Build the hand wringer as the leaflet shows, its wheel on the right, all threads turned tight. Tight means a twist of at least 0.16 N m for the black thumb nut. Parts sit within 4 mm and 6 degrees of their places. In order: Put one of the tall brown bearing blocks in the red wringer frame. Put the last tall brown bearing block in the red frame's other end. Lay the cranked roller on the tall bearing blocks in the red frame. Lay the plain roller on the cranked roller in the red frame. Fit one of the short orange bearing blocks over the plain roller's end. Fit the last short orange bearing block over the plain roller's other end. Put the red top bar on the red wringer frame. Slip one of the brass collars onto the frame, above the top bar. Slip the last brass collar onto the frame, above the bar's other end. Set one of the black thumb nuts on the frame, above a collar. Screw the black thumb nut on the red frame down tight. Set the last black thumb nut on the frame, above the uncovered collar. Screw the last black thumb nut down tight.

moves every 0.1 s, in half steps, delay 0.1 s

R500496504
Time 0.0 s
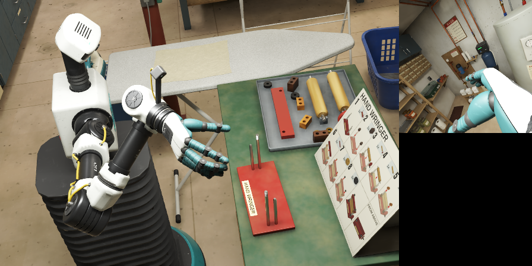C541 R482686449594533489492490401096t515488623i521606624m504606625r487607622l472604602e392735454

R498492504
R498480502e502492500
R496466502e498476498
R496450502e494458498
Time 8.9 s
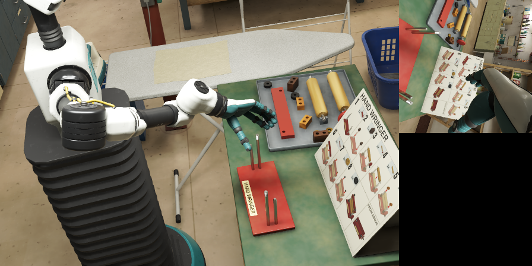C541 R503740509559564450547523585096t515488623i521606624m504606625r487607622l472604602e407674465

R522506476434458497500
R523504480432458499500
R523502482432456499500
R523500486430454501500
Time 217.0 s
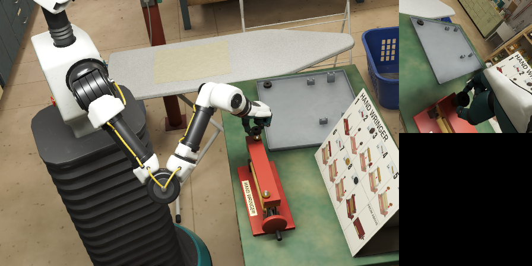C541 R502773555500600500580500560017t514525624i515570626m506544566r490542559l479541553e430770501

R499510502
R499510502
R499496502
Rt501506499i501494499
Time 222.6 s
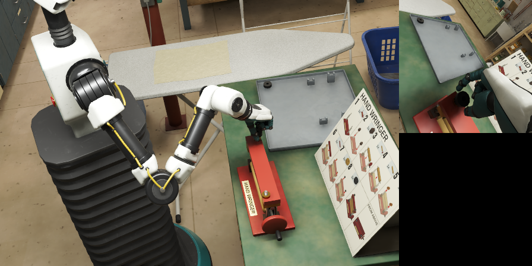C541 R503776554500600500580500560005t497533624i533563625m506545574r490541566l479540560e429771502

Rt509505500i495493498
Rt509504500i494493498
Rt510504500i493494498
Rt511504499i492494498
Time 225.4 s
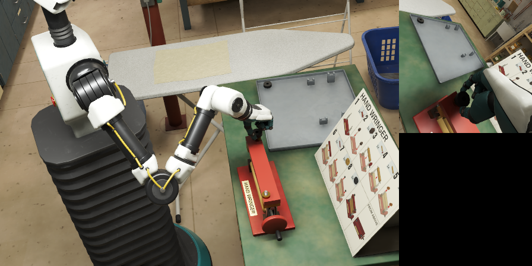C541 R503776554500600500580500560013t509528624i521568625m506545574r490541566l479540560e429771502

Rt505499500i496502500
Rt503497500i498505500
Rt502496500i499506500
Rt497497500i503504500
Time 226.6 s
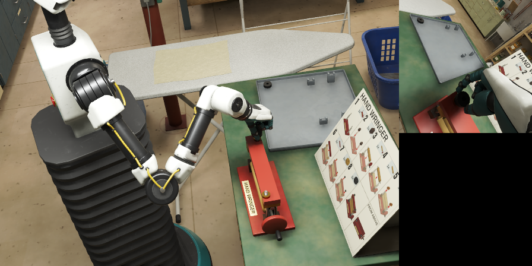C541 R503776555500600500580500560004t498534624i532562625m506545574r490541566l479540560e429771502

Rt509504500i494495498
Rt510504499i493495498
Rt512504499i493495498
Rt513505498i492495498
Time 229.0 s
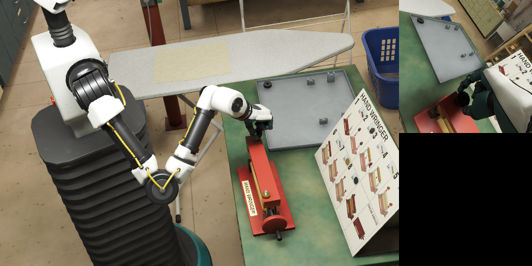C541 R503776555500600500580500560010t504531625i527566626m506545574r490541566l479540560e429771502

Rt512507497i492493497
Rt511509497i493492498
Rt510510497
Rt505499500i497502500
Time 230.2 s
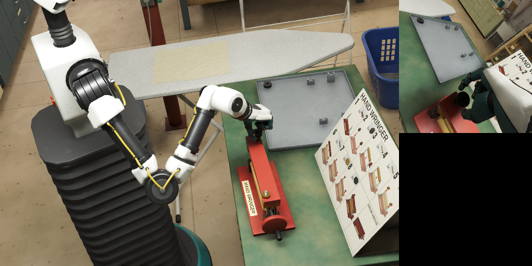C541 R503776555500600500580500560013t496528625i534568625m506545574r490541566l479540560e429771502

Rt508512499i494489498
Rt509507500i494492498
Rt509504500i495494498
Ri494495498
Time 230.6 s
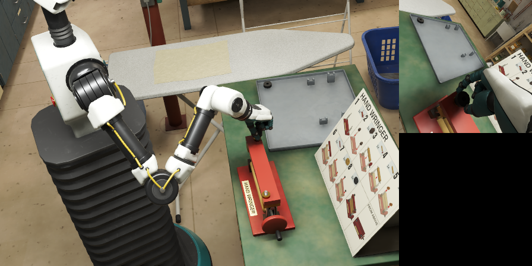C541 R503776555500600500580500560003t499535624i531562625m506545574r490541566l479540560e429771502

Rt511503499i494495498
Rt512504498i493496498
Rt513505498i492495498
Rt513506498i491494498
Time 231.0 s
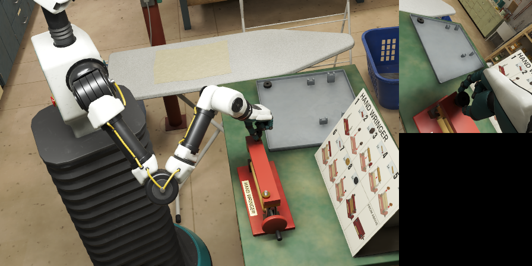C541 R503776555500600500580500560010t504530624i526566625m506545574r490541566l479540560e429771502

Rt513508498i492493498
Rt511509497i494492498
Rt506500500i496502500
Rt504498499i498504500
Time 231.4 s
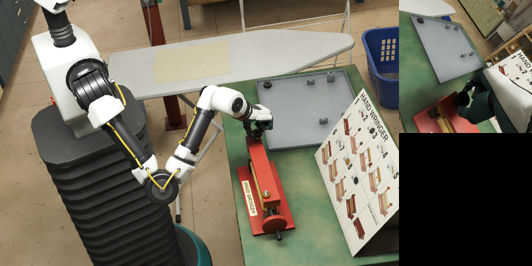C541 R503776554500600500580500560015t514526624i515568626m506545574r490541566l479540560e429771502

Rt503496500i499506500
Rt499497500i502504500
R499498502t490499500i509501500
Rt482504500i516496500
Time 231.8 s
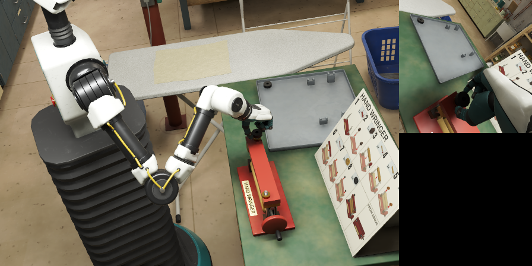C541 R503776555500600500580500560021t517523624i515574626m506545574r490541566l479540560e429771502

Rt481508500i517492500
Rt488509500i511491500
Rt498510499i502491499
Rt506511499i495489498
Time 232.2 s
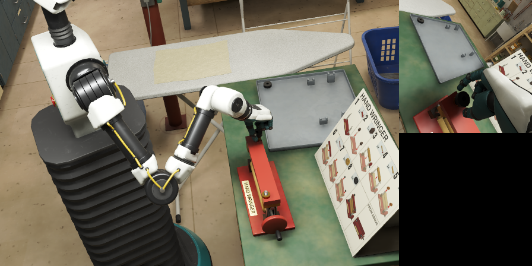C541 R503776555500600500580500560012t496528625i533567626m506545574r490541566l479540560e429771502

Rt509511499i494490498
Rt509505500i495493498
Ri495494498
Rt510504499i494495498
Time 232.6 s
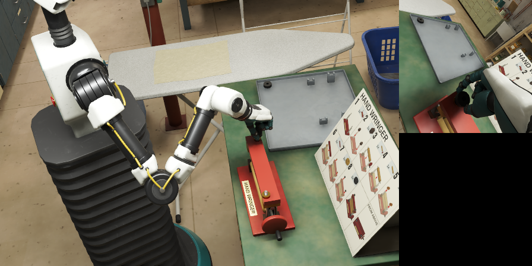C541 R503776555500600500580500560004t499534624i531562625m506545574r490541566l479540560e429771502

Rt511504499i492495498
Rt513504498i491495497
Rt514506498i491494498
Rt514508497i492493497
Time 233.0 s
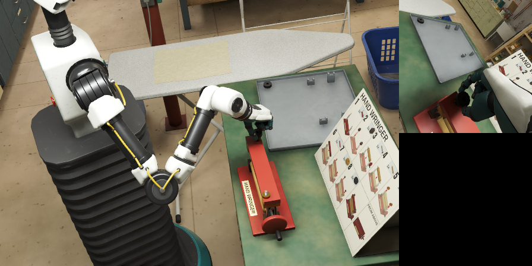C541 R503776555500600500580500560012t505529624i524567626m506545574r490541566l479540560e428771502

Rt512509497i493492498
Rt510511497
Rt505499500i498502500
Rt503496500i499505500
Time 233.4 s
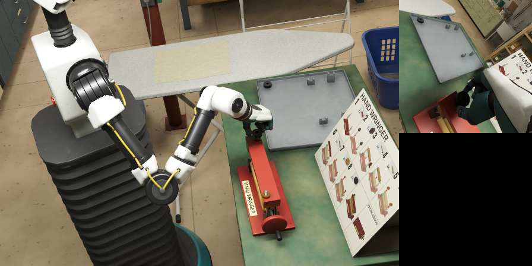C541 R503776554500600500580500560016t515526624i515569625m506545574r490541566l479540560e428771502

Rt500496500i500505500
Rt494498500i506502500
Rt485502500i514498500
Rt481507500i518493500
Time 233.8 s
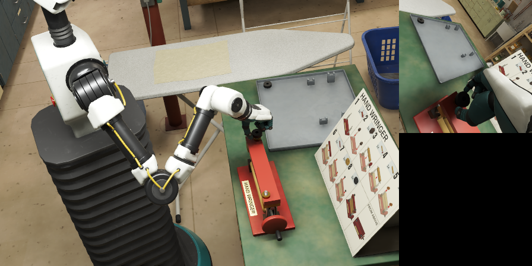C541 R502776555500600500580500560022t515522624i516574626m506545574r490541566l479540560e428771502

Rt485510500i514491500
Rt494510499i505491499
Rt503511499i497490498
Rt508511499i493489498
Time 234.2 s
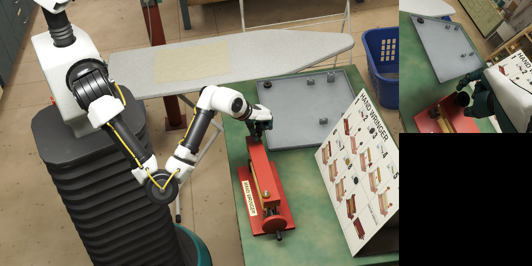C541 R503776555500600500580500560007t496532624i533564625m506545574r490541566l479540560e429771502

Rt509506500i494492499
Rt509505500i495493498
Rt510504500i494494498
Rt511505499i493494498
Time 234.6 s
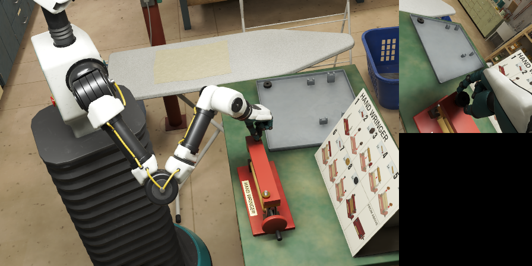C541 R503776555500600500580500560006t500533624i530564626m506545574r490541566l479540560e429771502

Rt512505498i492495497
Rt513506497i492494497
Rt513507497i492493497
Rt512508498i493492498
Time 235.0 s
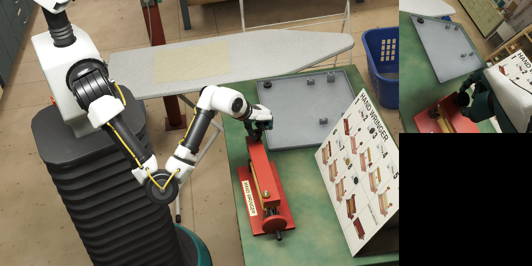C541 R503776554500600500580500560013t508528624i522568625m506545574r490541566l479540560e428771502

Ri495491498
Rt505499500i496501500
Rt503496500i498504500
Rt502495499i499505500
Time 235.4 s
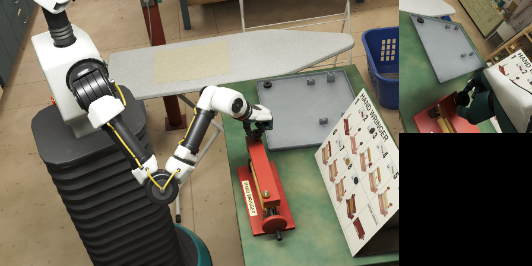C541 R503776554500600500580500560016t515526624i514570625m506545574r490541566l479540560e428771502

Rt497496500i503504500
Rt489500500i511500500
Rt482505500i517495500
Rt482509500i517491500
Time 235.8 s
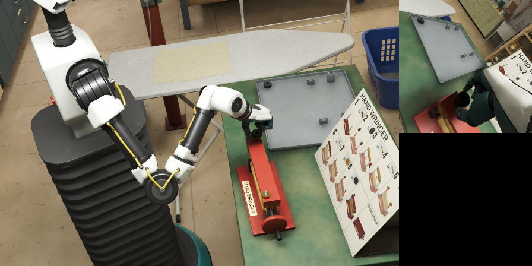C541 R503776555500600500580500560022t510522624i521573625m506545574r490541566l479540560e429771502

Rt490510500i509491500
R499498502t500511500i500490499
Rt507511499i494489498
Rt509510499i494490498
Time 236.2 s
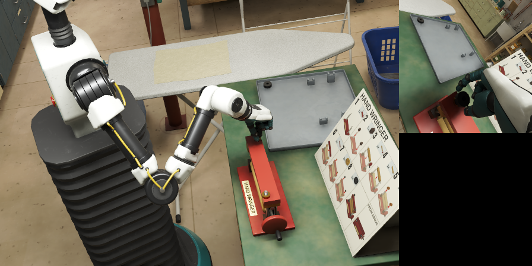C541 R503776555500600500580500560007t496532624i533564625m506545574r490541566l479540560e429771502

Rt508505500i495494499
Rt509504500i495495498
Rt510503499i493496498
Rt511504498i492496497
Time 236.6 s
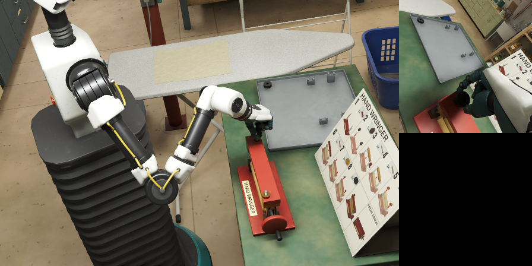C541 R503776555500600500580500560005t500533624i530563626m506545574r490541566l479540560e428771502

Rt512504498i491495498
Rt513506498i492494498
Rt513507498i493493498
Rt511509497i494492498
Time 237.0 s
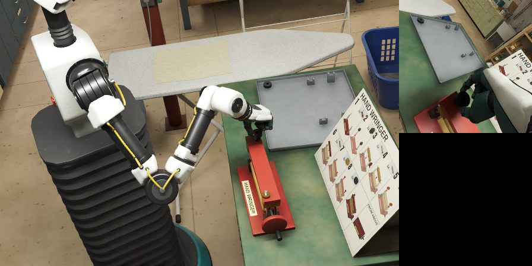C541 R503776555500600500580500560014t509528624i520568626m506545574r490541566l479540560e428771502

Rt509510497
Rt504498500i498503500
Rt502495500i499506500
Rt499495500i501505500
